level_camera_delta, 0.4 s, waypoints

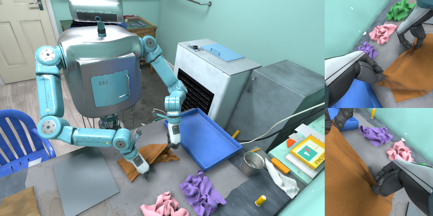R -24 793 488, 0 96 29, 69 21 -70, 17, tips 15 31 124, 21 64 125, 4 64 125. L 104 715 582, -8 98 20, -37 -21 91, 0, tips 14 -40 125, 22 -50 126, 4 -49 125. Base. Camera 814, 6 64 77, 100 -9 0

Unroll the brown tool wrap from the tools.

R496500504500500500489t500505501i500492500m500492500 L500500500500501500500t504471487i497520490m501509495 B500500500
